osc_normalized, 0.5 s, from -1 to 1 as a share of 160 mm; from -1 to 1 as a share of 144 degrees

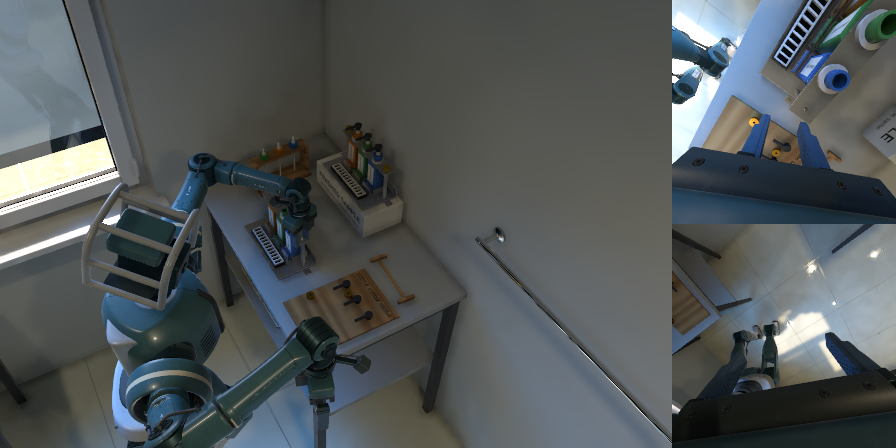R 362 -317 472, 0 0 -100, 0 -100 0, 110. L 404 392 169, 0 0 -100, 73 68 0, 39. Base. Camera 282 -953 1640, 12 68 -72, 99 -16 1

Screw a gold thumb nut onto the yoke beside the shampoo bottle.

[0.000, 0.000, 0.000, 0.000, 0.000, 0.000, -1.00, 0.058, -0.500, -0.365, 0.001, 0.002, 0.344, 0.30, 0.000, 0.000, 0.000]
